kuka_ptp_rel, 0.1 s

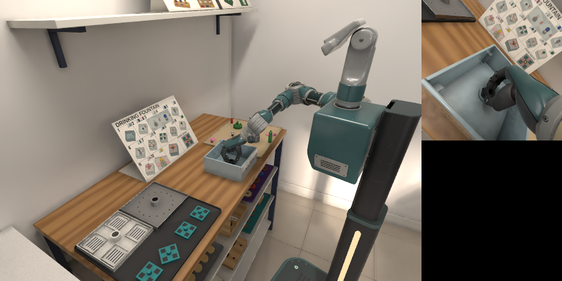R joints 85 30 -103 119 41 -62 74, 466 65 919, 3 3 -100, 86 50 4, 22, tips 15 28 124, 23 64 125, 6 66 124, -10 43 56, -21 41 51. Torso joints 703. Base. Camera -139 830 1565, 61 -63 -48, -73 -68 -3

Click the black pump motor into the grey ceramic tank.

GRIP(9.6)
SET_ring({ring_x 0.0, ring_y 0.0, ring_z 1.0})
